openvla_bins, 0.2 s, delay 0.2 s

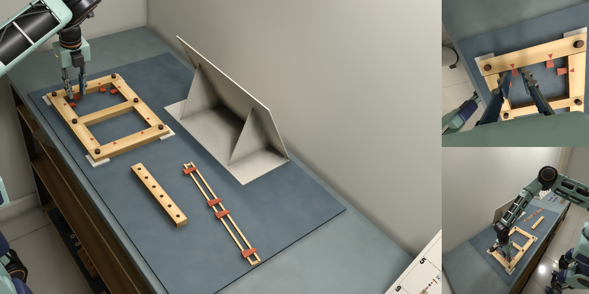R -476 -188 1491, -14 68 72, 79 -36 50, 31. Base. Camera 974, 10 -73 -68

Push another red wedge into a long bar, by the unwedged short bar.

156 143 112 129 110 108 57 128 128 128
